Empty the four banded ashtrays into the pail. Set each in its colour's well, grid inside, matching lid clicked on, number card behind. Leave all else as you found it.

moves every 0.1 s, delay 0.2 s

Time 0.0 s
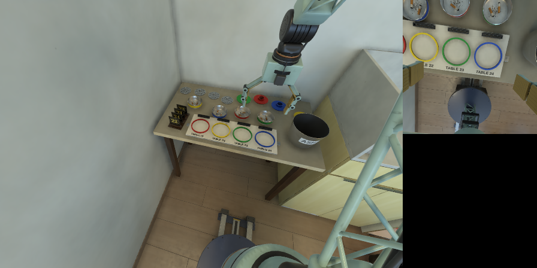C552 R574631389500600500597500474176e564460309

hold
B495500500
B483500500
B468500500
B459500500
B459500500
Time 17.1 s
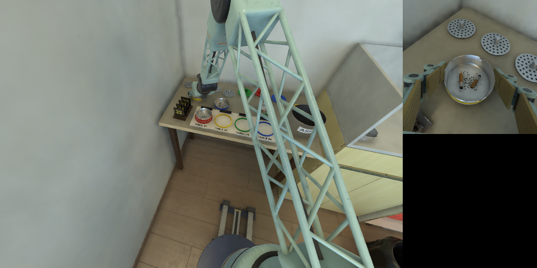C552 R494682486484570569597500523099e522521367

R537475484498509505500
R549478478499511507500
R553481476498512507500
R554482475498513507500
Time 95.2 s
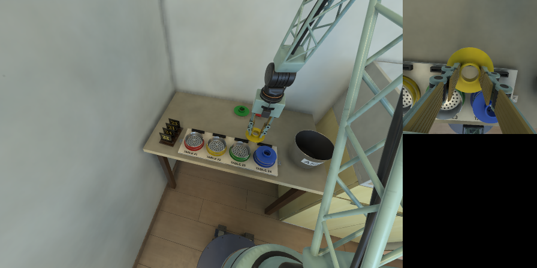C552 R567667382502600501595498469043e559475332

R437496487499498502500
R438496487499498502500
R441498487499498502500
R449502489499498503500
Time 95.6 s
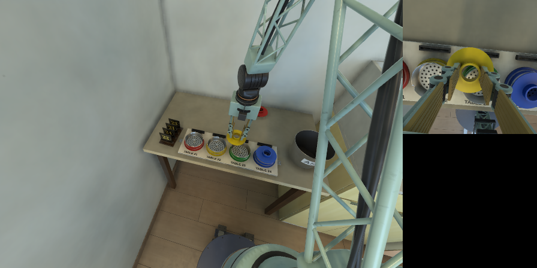C552 R540665376502600501596498471043e541472328

R466510493499498503500
R486515497
R497512500
hold
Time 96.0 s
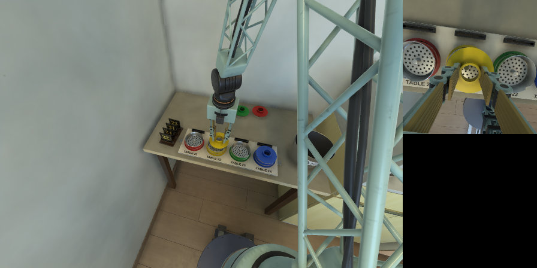C552 R521667372502600501597498474043e530474328

hold
hold
R499504500
R499508500
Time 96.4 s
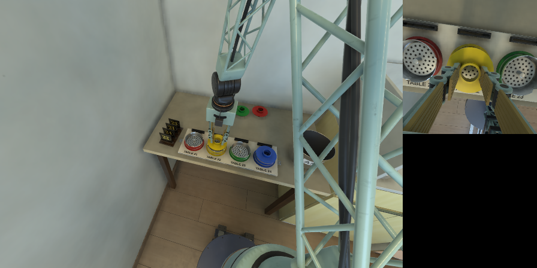C552 R521669372500600500597500474043e531475329

R500511500
R500512500
R500513500
R500516500
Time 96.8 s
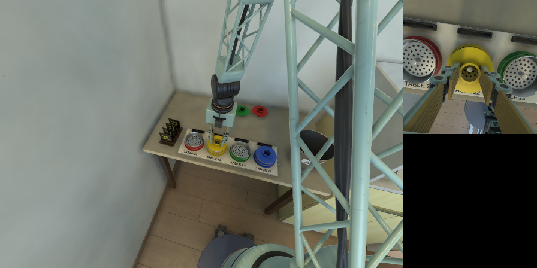C552 R521673372500600500597500474043e530478333

R500517500
hold
hold
R500507500
R500498500
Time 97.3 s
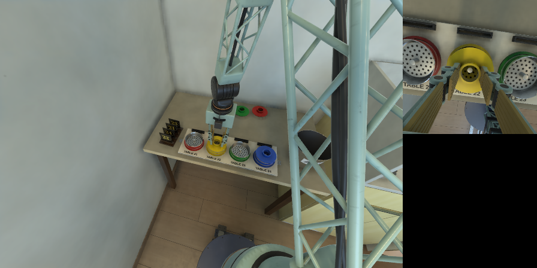C552 R521673373500600500597500474043e530478333

R500496500
hold
hold
hold
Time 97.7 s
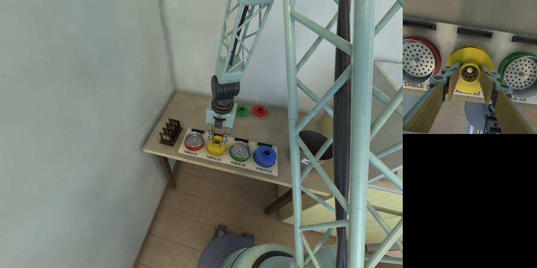C552 R521672372500600500597500474043e530477332

hold
R500501500
R500502500
R500502500
R500501500500500500515
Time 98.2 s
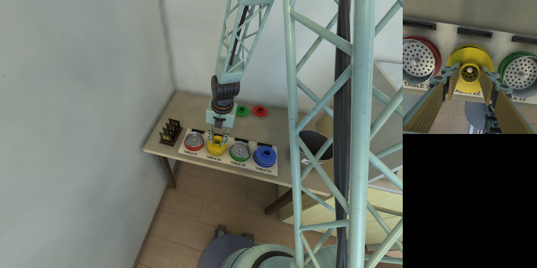C552 R521673372500600500597500474043e530477332

hold
hold
hold
R500501500
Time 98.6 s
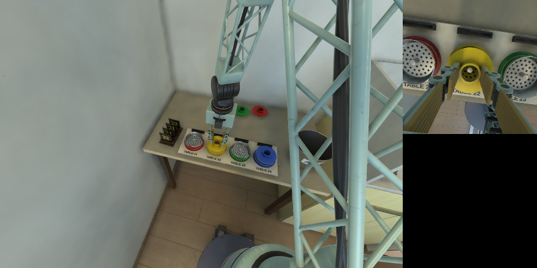C552 R521673372500600500597500474057e530478332

hold
R500499500
R500491500
R501482502
R506480510
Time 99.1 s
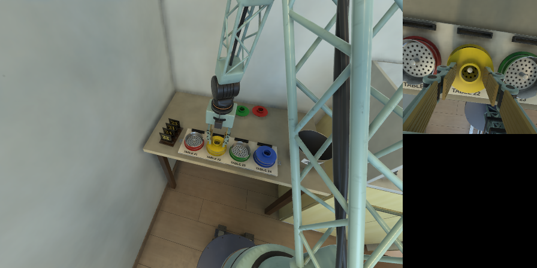C552 R521672372500600500597500474058e530477331

R513486520499501500504
R522496534499502500500
R528502545
R532506550500501500500
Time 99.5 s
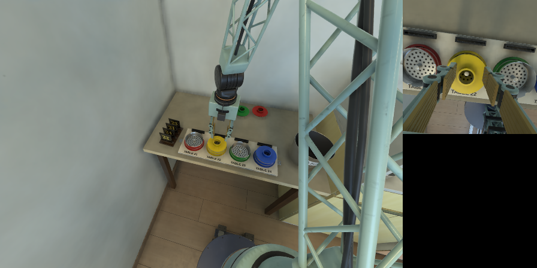C552 R526665381500600500596500473062e536475330

R532506550501501499500
R532506550
R531506551
R532507551
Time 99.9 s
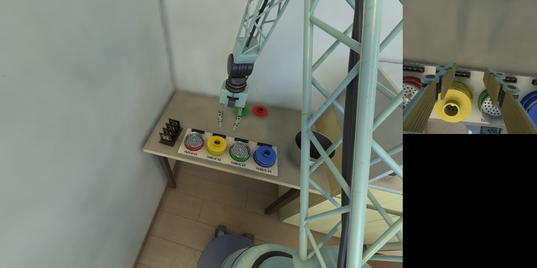C552 R540668403499600498596500471062e546483341

R532507550
R532506550
R531506550503499499500
R530507549502498499500
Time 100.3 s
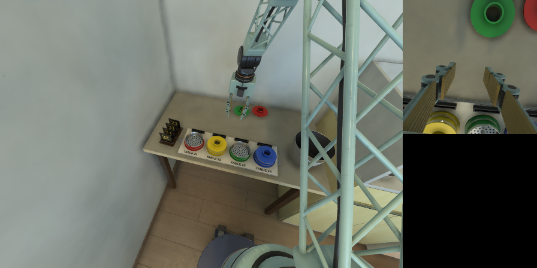C552 R554670425499600498596500472062e554494352

R529507546
R524505537503499499500
R516503526
R508502514
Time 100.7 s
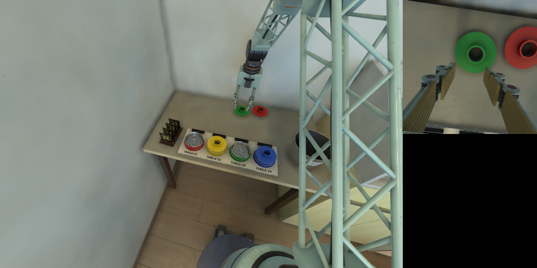C552 R566672444499600497596500474062e562506361

hold
R500500500
hold
R500502501
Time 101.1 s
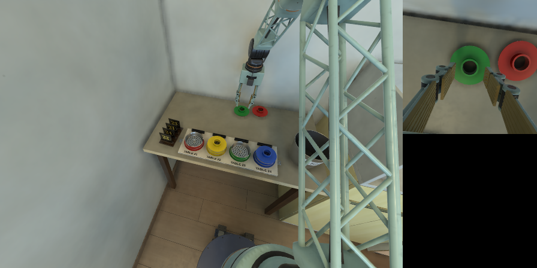C552 R568673448500600499596500474062e563508362

R500511500
R499521500
R499525500
R500521500
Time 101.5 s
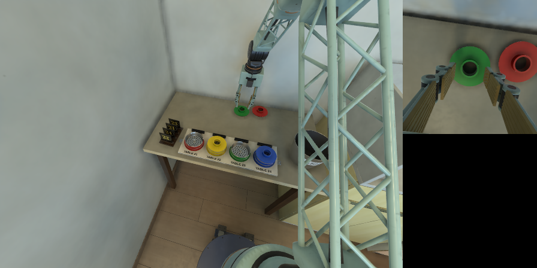C552 R568678448500600500596500474062e563510364

R500511499
R500504499
hold
R500500500500500500476
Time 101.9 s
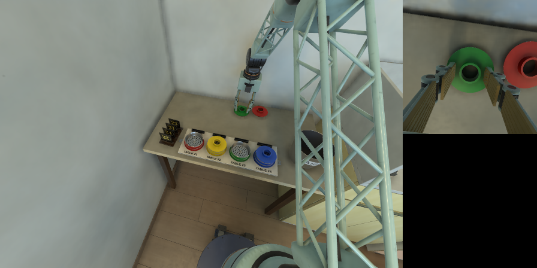C552 R568683448500600500596500474062e563513366

hold
hold
hold
hold
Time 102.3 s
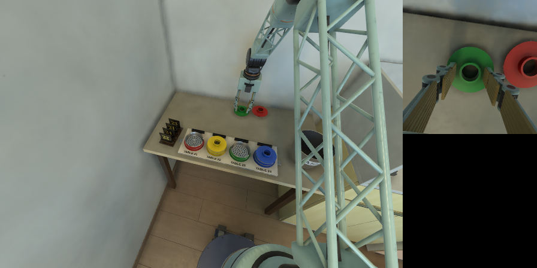C552 R568683447500600500596500474048e563513366

hold
hold
R500500500500500500493
R500500500500500500504
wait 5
R500489497
R498478490
R494474470
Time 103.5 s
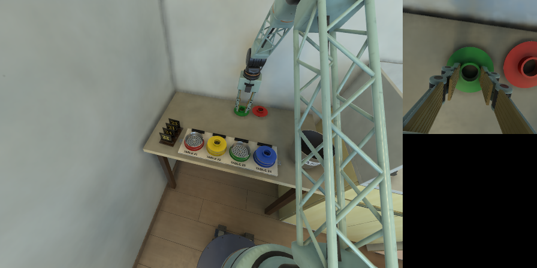C552 R568683447500600500596500474043e563512365

R491478452
R489484441
R488488437
R487492436
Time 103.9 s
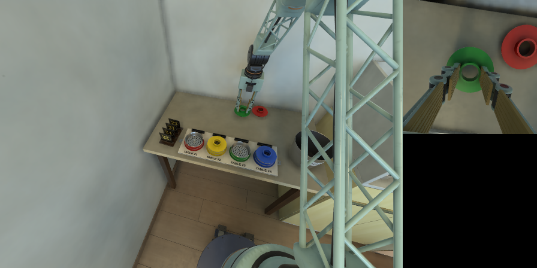C552 R565673432500600503596500474043e560495353

R487491436
R488492437
R488492436
R488492436
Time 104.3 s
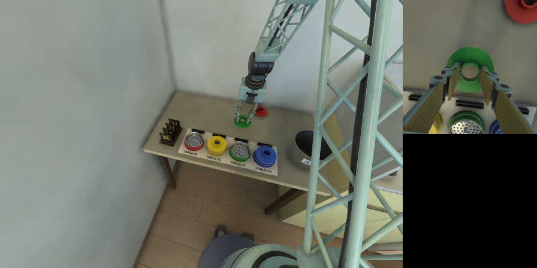C552 R560669404500600503596500474043e557482339

R488492437
R489495440
R490499446
R493508466
